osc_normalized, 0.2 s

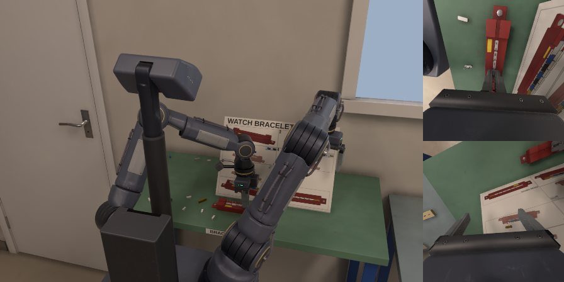R 440 -379 181, 0 0 -100, 26 97 0, 110. L 349 -140 34, -6 -5 -100, 100 0 -6, 5. Base. Camera -766 -379 887, 84 27 -47, 29 -96 -3

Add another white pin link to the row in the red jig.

[0.000, 0.000, 0.000, 0.000, 0.000, 0.000, -1.00, -0.001, 0.012, -0.002, 0.017, -0.041, 0.000, 1.00, 0.000, 0.000, 0.000]
